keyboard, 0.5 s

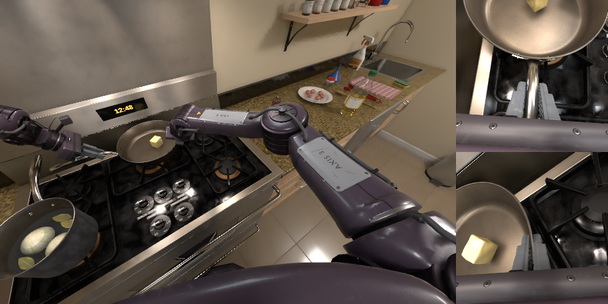R -229 514 536, -35 73 58, 94 30 18, 4. L -512 485 406, 46 84 29, 54 0 -84, 18. Base. Head -10 49. Camera 1544, 0 76 65, 100 -1 0

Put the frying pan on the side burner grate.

R> d78 r14 s21 e1 x4 L> d76 r13 s13 e1 x18
